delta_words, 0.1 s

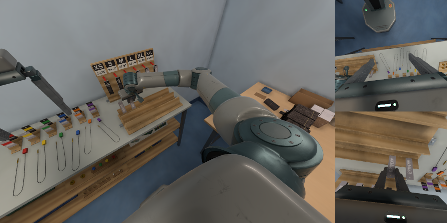R -252 530 565, -30 86 41, -81 0 -59, 27. L -354 248 179, 0 100 0, -80 0 -60, 128. Base. Camera 620, 0 75 66, 100 0 0

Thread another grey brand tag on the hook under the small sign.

R left 5 up 34 away 7 tipaway 0 close 3 L right 0 B500500500
